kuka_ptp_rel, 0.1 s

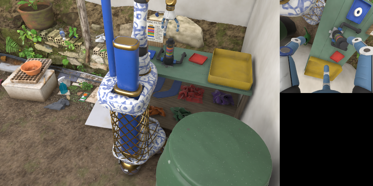R joints -5 -9 -25 116 -4 73 -11, 343 -120 351, -1 0 -100, 99 -13 -1, 118, tips 0 -67 147, 58 33 147, -58 34 147. Torso joints 569. Base. Camera -1115 -417 1041, 70 25 -66, 33 -94 0

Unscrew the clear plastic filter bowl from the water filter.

PTP_REL {A1 1.01, A2 1.38, A3 0.93, A4 -0.24, A5 0.54, A6 -0.99, A7 11.67}
GRIP(102.8)
SET_thumb({thumb_x 0.0, thumb_y 1.5, thumb_z 0.1})
SET_index({index_x -2.4, index_y -1.3, index_z 0.0})
SET_middle({middle_x 2.4, middle_y -1.8, middle_z 0.0})
